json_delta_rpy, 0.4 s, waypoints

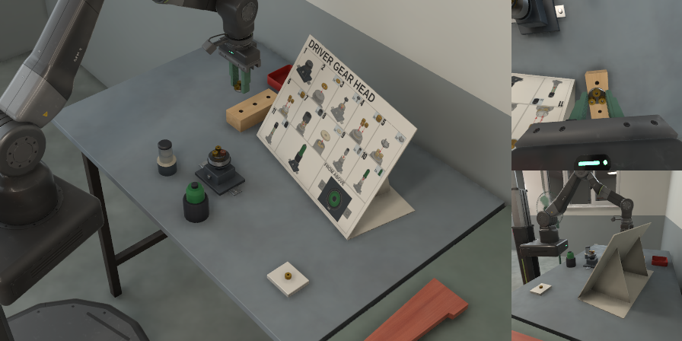R 650 -163 907, 0 -1 -100, 26 96 -1, 32. Base. Camera -607 -1080 2022, 61 42 -67, 57 -82 0

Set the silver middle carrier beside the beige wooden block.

{"arm": {"position": {"x": 2.1, "y": 0.7, "z": -7.5}, "rotation": {"roll": 0.1, "pitch": -0.4, "yaw": 0.0}, "grip": 0.20}, "base": {"forward": 0.1, "left": 0.0, "turn_left": 0.0}}
